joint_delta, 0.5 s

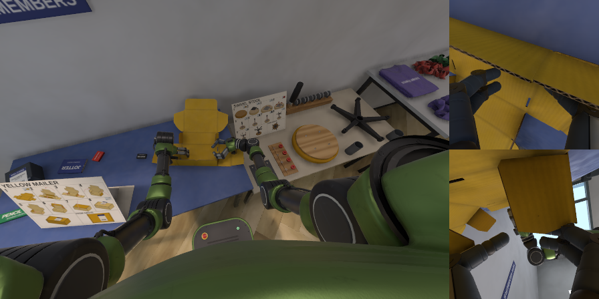R joints 5 13 55 85 -55 166, 555 -36 77, -7 98 -19, -98 -3 21, 40, tips 0 -29 130, 12 29 130, -12 28 131. L joints -5 16 73 -17 -84 -86, 582 154 32, 8 -40 -91, 9 92 -39, 62, tips 0 37 142, 12 -42 144, -12 -42 144. Torso joints 695. Base. Camera 95 -14 903, 48 -10 -87, -20 -98 0

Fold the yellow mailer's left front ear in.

R500491508518497476499t500500499i500498500m500500500 L508468555506452535515t500515501i500500500m500500500 T499 B500500500
